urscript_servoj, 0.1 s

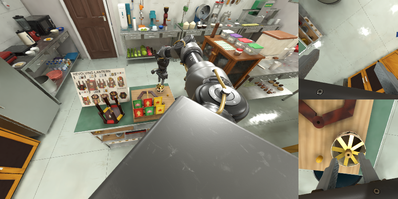R joints 88 58 -129 53 -54 22 -158, 481 -670 116, 0 0 -100, 94 -33 0, 40. L joints -30 140 37 99 -77 40 134, 483 409 498, 0 0 -100, 0 100 0, 110. Torso joints 913. Base. Head -49 51. Camera 100 -58 743, 41 -48 -78, -76 -65 0
servoj([1.5330, 1.0202, -2.2586, 0.9297, -0.9477, 0.3919, -2.7581]) # right
rq_move(163) # right
servoj([-0.5306, 2.4508, 0.6500, 1.7343, -1.3365, 0.7004, 2.3339]) # left
rq_move(0) # left
set_torso([0.913])
set_base([0.000, 0.000, 0.0000])
set_head([-0.8630, 0.8915])

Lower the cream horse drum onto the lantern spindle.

servoj([1.5252, 1.0177, -2.2574, 0.9247, -0.9415, 0.3932, -2.7569]) # right
servoj([-0.5316, 2.4512, 0.6493, 1.7323, -1.3363, 0.7006, 2.3323]) # left
set_base([0.000, 0.000, 0.0002])
